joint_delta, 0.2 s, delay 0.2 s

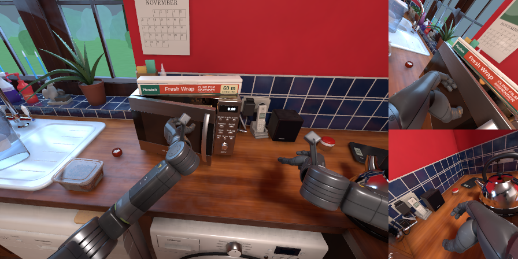R joints 55 69 -65 131 13 -88 154, 488 -332 1097, 79 21 -58, 25 -97 0, 60, tips 15 9 125, 23 84 126, 6 84 126, -10 40 66, -21 39 60. L joints 44 8 -47 99 -28 -78 137, 619 33 1150, 86 -45 -23, -46 -89 0, 46, tips 15 -16 124, 24 -77 125, 6 -77 125, -10 -40 66, -21 -39 60. Torso joints 385. Base. Head 0 34. Camera 81 -2 1495, 82 0 -57, 0 -100 0

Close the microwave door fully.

R500500500500500500500501t500500500i500500500r500500500l501500500 L520459498413462529536501t500500500i500500500m500501500r500500500l501500500 B500500500 E500501
